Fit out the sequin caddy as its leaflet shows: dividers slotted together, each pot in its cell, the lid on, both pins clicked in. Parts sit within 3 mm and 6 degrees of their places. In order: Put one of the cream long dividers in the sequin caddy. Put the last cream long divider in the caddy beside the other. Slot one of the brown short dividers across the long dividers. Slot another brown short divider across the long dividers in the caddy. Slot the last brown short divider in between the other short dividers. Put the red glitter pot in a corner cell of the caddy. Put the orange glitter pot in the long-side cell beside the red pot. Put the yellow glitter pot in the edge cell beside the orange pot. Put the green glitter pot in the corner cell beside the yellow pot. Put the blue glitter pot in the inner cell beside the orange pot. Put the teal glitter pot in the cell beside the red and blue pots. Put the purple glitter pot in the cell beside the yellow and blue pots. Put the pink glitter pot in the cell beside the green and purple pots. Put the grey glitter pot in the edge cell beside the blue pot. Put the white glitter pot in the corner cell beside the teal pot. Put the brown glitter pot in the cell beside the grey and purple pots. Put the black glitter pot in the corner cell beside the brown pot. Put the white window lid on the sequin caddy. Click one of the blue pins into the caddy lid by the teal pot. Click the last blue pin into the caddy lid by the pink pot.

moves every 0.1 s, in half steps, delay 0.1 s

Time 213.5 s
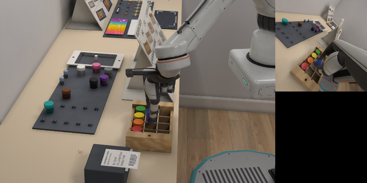C529 R518691562500600505486495599016t522540676i521590678m509564589r486561580l469559573e589591602

R502540502t500504499i501496499m500499502r500499502l501499502
R502536502i500496499m500499504r500499503
R502526502t499503499m500499504r500499503l501499503
R502512502m500499504r500499503
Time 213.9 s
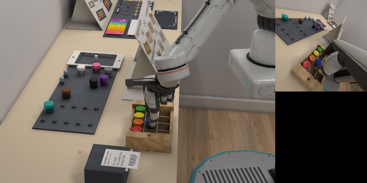C529 R518699562500600505486495599016t521540676i522591678m509563591r486560582l469558574e588594600

R500502502i500497500l501499502
Rt501503500m500500503r500499502l501499502
R502498502
hold
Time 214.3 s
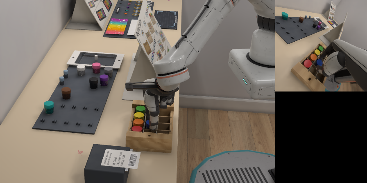C529 R518701562500600505486495599015t521540676i521592678m510562595r486559585l470557577e588595600

Rt500502499i500497499
Rt500501500i500499500
Rt500499500i500501500m500500499
Rt500498500
Rt500498500i500502500
Rt500497500i500503500
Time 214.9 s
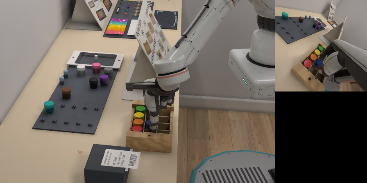C529 R518701562500600505486495599017t521538676i521593679m510562596r486558586l470557578e588595600

Rt500496500i500506500m500500502r500500501l500500501
Rt500498500i500504500m500500503r500500503l500499502
Rm499500503l500499502
Rm499500503r500500503l500500502
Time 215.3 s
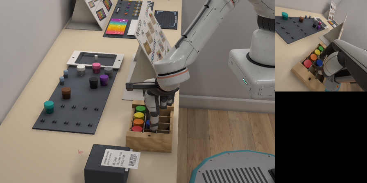C529 R518701562500600505486495599023t521535677i522598679m510562598r486558588l469556579e588595600

Rm499500503r500500503l500500502
Ri500499499m500500503r500500503l501500502
R502496502m500500503r500500503l501500502
R502488502m500500503r500499502l500500502
R500476502m500500503r500499502l500500502
